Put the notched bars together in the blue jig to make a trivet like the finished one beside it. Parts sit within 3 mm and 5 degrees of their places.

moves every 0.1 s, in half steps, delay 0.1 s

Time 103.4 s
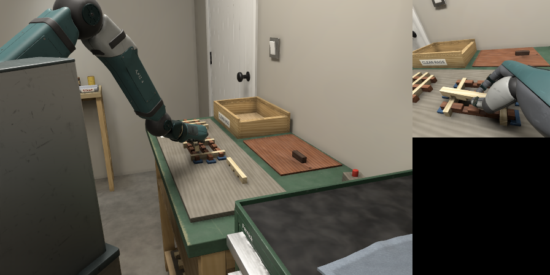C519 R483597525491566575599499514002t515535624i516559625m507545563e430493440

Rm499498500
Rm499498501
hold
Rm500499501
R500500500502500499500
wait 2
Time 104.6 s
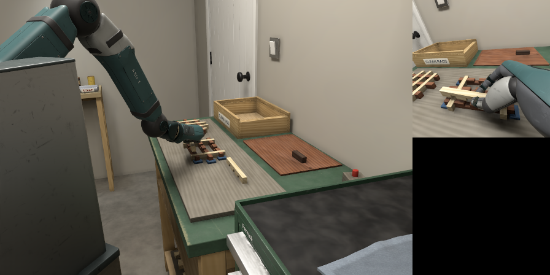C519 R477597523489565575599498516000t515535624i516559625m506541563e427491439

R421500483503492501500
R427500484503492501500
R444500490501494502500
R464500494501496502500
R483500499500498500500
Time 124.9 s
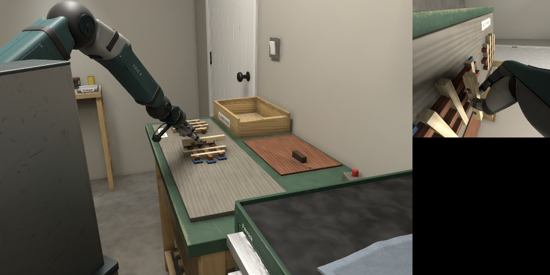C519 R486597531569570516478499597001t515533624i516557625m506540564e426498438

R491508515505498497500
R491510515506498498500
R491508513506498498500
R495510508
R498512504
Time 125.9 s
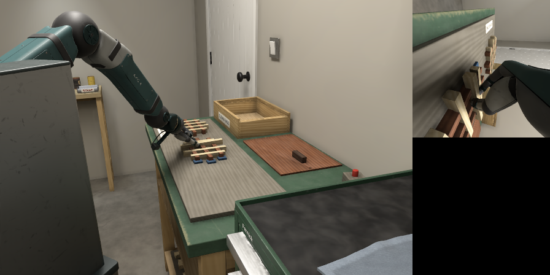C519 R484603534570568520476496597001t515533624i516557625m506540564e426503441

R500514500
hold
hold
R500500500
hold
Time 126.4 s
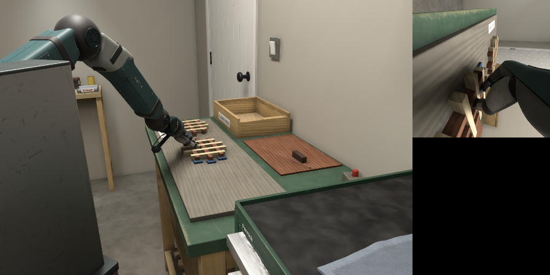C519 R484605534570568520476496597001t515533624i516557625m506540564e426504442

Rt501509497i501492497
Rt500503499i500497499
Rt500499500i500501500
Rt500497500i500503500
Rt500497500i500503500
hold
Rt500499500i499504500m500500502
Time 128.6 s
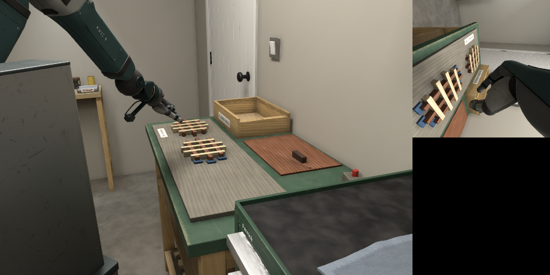C519 R471572513570568521476495597010t515529625i515565625m506544574e413473419

hold
hold
hold
hold
hold
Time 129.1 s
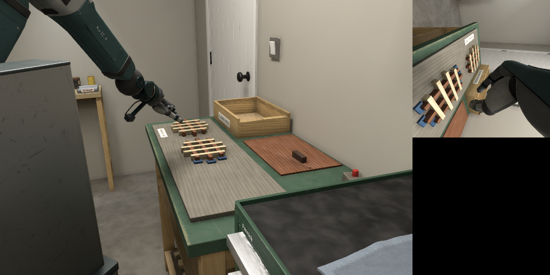C519 R471572513570569521476496597010t515529625i515565625m506544574e413473419

hold
hold
hold
hold
hold
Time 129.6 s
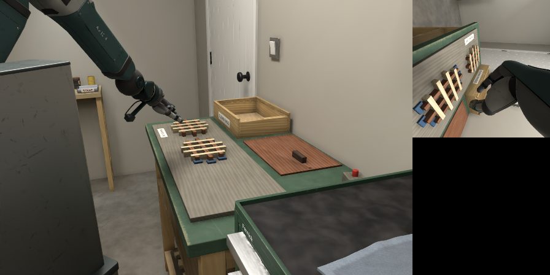C519 R471572513570569521476496597010t515529625i515565625m506544574e413473419

done
